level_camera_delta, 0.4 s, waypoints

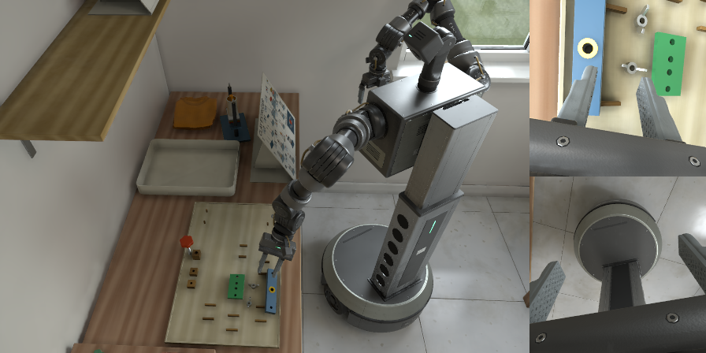R 444 1069 1462, 0 100 0, 89 0 46, 110. L -16 1180 679, -35 84 -42, -94 -29 19, 39. Base. Camera 2063, -2 73 68, 100 2 0

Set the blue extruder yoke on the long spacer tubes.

R499500500 L519526466500483509500 B500500500
